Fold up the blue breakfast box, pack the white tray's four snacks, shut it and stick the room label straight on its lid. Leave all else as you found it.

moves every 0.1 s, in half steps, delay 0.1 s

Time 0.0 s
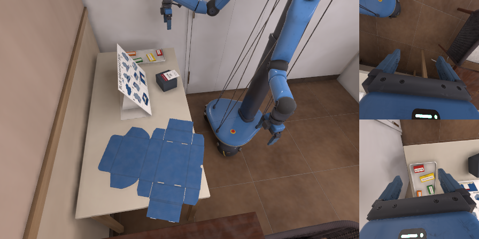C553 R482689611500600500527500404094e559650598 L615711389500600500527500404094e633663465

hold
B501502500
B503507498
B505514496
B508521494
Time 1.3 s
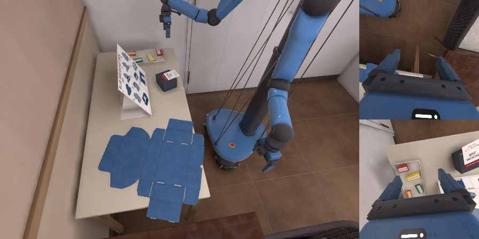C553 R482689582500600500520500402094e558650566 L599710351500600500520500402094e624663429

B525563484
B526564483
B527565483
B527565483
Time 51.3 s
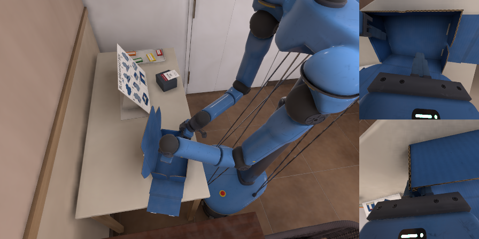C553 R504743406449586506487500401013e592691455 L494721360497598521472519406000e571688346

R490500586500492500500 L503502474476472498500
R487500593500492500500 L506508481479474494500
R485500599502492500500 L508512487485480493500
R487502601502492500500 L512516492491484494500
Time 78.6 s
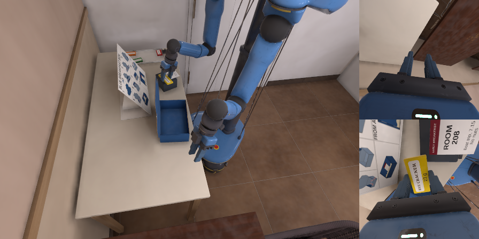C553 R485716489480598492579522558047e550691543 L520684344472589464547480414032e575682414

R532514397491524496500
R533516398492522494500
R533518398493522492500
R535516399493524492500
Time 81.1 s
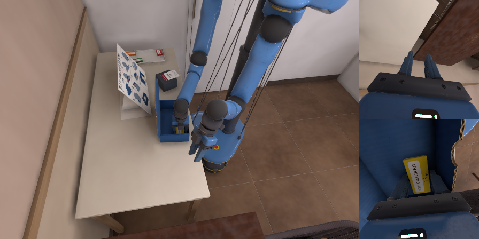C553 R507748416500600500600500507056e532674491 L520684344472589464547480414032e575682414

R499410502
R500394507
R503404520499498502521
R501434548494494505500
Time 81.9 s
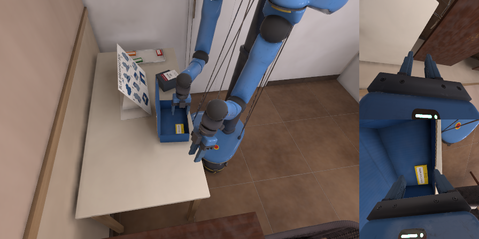C553 R506722435494599491599507510077e537684509 L520684344472589464547480414032e575682414

R469486602495510504500
R466488599498512503500
R465488601498514503500
R467488602498518503500
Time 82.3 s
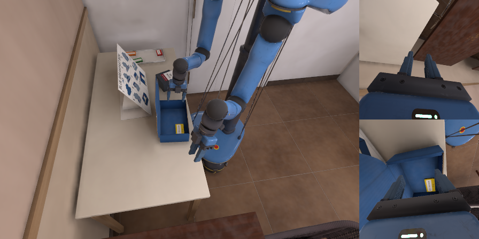C553 R499719457490599487599511502077e541689527 L520684344472589464547480414032e575682414

R467490602500520503500
R465490604502522501500
R468492603500524500500
R470496605500526500500
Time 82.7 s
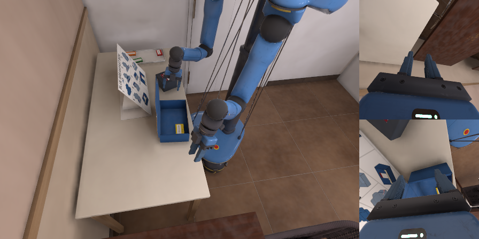C553 R492717479487598488598512486077e547691540 L520684344472589464547480414032e575682414

R470498605503528500500
R471498606503530500500
R473502607501532498500
R474506605502534497500
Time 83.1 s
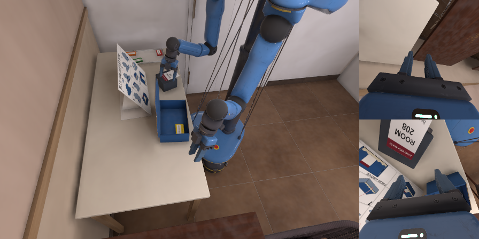C553 R485716502485598491593511466077e555690546 L520684344472589464547480414032e575682414

R474510605502536497500
R474514605501536496500
R474518605502536494500
R475520604502536494500
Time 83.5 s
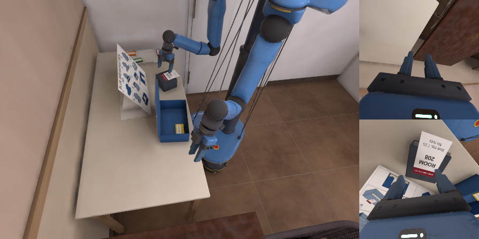C553 R480719524487599494581507442077e560690544 L520684344472589464547480414032e575682414

R477522602502536494500
R475524604501534496500
R475526604501530496500
R478526603502528494500
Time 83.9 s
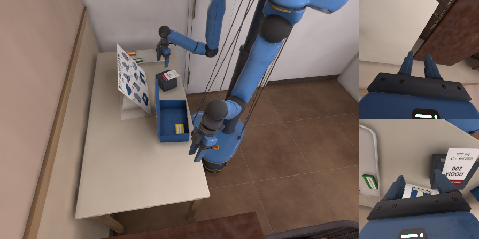C553 R474724547490599497564504423077e557690541 L520684344472589464547480414032e575682414

R478526603502528494500
R478526603502526494500
R480522605501524496500
R481520606502522497500
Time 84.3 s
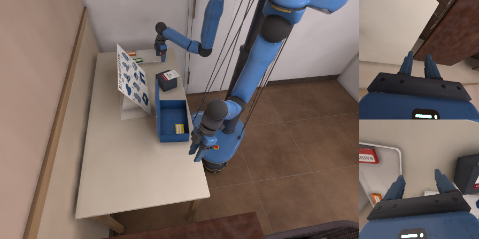C553 R470730569494600498548501412077e547691542 L520684344472589464547480414032e575682414

R483518604504520495500
R484514605502518494500
R483510607501518496500
R483508607501516496500
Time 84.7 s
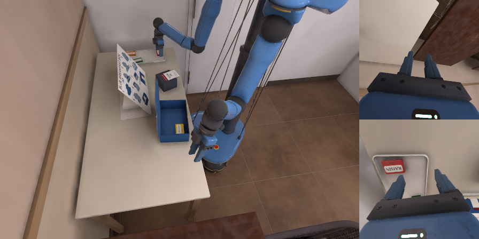C553 R466733592498600499534500406077e535689549 L520684344472589464547480414032e575682414

R486506599501512496500
R494502562502508497500
hold
hold
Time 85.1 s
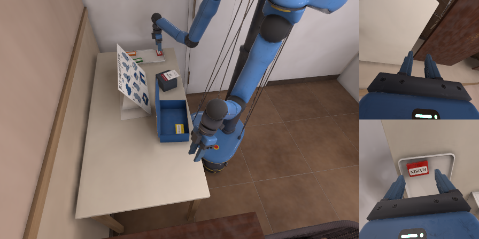C553 R463734608500600500527500404077e526686559 L520684344472589464547480414032e575682414

R501498498
hold
hold
R499502502
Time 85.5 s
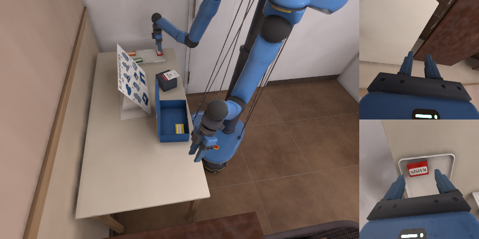C553 R464734608500600500527500404077e526686559 L520684344472589464547480414032e575682414

hold
hold
hold
R500544500500500500503
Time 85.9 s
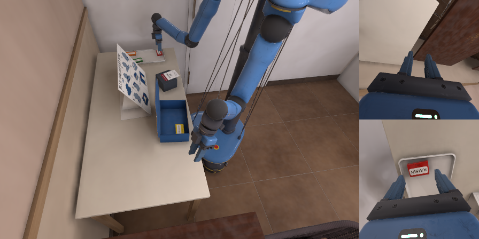C553 R463734608500600500527500404077e526686559 L520684344472589464547480414032e575682414

R499584502500500500497
R499570502
R499534502
R500510500502500501497
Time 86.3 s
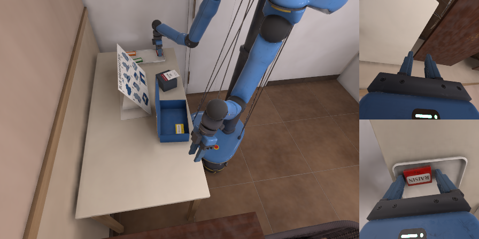C553 R463747609500600500527500404076e526686559 L520684344472589464547480414032e575682414

R503502500500500500497
hold
R500498500
hold
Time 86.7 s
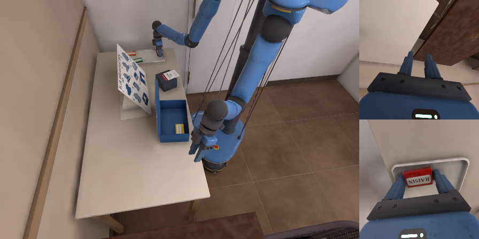C553 R463748609500600500527500404073e526686559 L520684344472589464547480414032e575682414

R500500500500500500497
hold
R500500500500500500497
hold
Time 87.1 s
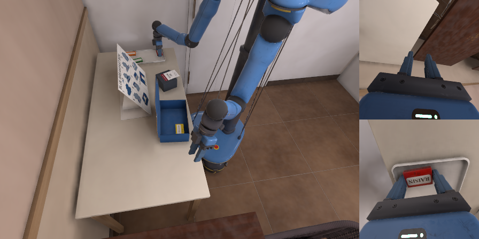C553 R463748609500600500527500404065e526686559 L520684344472589464547480414032e575682414

R500498500500500500497
hold
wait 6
R502458491499498502500
R505420476500496503500
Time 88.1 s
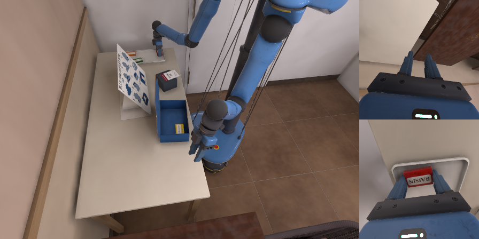C553 R463748609500600500527500404064e526686559 L520684344472589464547480414032e575682414

R510428446500494503500
R513454415500490503500
R515474402499486504500
R515484399499484504500
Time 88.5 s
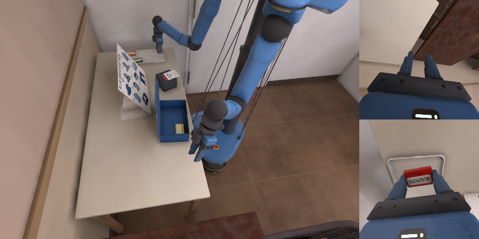C553 R465734597498600501532501405064e531688553 L520684344472589464547480414032e575682414

R516486398498482503500
R518484399499482504500
R519482400499480504500
R519480400499478504500
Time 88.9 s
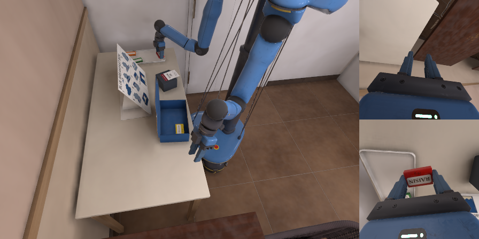C553 R469730573494600500545503411064e546691542 L520684344472589464547480414032e575682414

R521476401499476504500
R522476399499474504500
R522476399499472504500
R521474401499470504500
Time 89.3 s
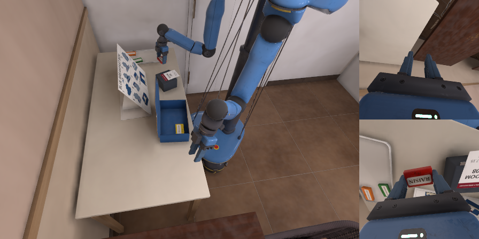C553 R474725551491600499561505421064e556690540 L520684344472589464547480414032e575682414

R523474402498468506500
R524478401498468506500
R522480399499468504500
R523484398499470504500
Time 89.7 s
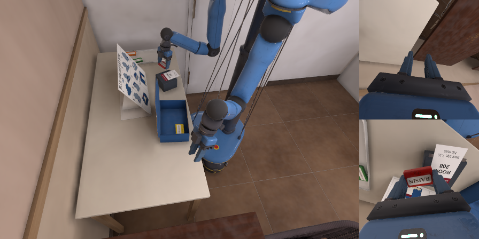C553 R478720532487599497576508435064e560690543 L520684344472589464547480414032e575682414

R523494398498480503500
R521502398497490500500
R519506397
R519508397
